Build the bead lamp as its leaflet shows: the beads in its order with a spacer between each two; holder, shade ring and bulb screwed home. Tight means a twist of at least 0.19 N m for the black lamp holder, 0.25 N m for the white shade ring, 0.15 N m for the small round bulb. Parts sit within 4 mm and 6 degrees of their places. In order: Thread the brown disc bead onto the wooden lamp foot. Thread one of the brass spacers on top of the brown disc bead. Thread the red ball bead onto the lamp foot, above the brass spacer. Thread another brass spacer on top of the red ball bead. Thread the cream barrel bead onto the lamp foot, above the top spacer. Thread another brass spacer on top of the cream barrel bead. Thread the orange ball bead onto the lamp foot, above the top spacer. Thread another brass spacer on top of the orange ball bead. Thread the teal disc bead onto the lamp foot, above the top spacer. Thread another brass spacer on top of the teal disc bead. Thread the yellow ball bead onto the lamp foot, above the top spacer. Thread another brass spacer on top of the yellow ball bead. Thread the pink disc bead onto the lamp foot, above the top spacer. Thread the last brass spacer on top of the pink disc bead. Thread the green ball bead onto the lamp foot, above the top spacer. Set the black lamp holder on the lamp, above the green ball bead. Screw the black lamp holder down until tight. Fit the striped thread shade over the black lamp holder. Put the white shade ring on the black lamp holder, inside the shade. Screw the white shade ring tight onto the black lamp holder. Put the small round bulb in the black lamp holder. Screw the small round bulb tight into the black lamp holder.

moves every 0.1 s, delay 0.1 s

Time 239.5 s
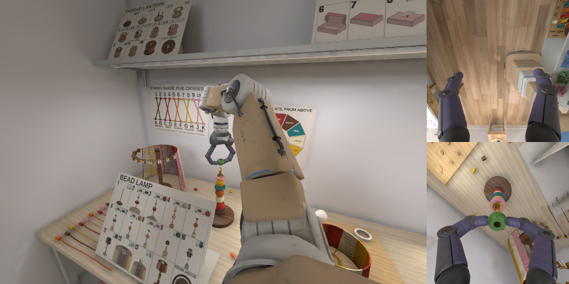C519 R508579409500600500408500460025t500478630i500520630e521507352 L373573178500600500536500593126t500575646i500426647e420502151 E431519

hold
R501500498
R501502498
R501503498
R501503498
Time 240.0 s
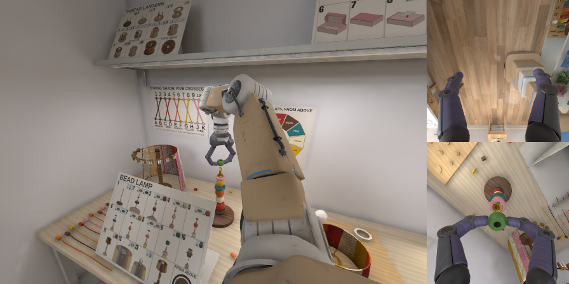C519 R508580409500600500409500460025t500478630i500520630e521507352 L373573178500600500536500593126t500575646i500426647e420502151 E431519

R501504498
R501504498
R500503498
R500503498
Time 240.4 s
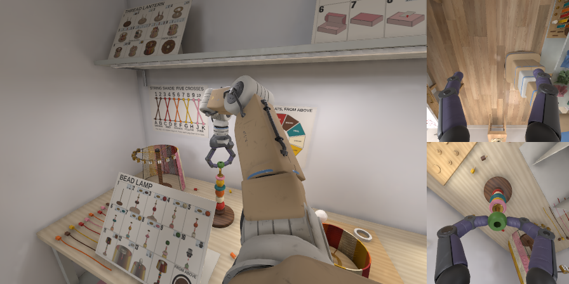C519 R508582409500600500408500460025t500478630i500520630e523508352 L373573178500600500536500593126t500575646i500426647e420502151 E431519

R501504498
R501504498
R501502499t500506498i500489495
R501500499
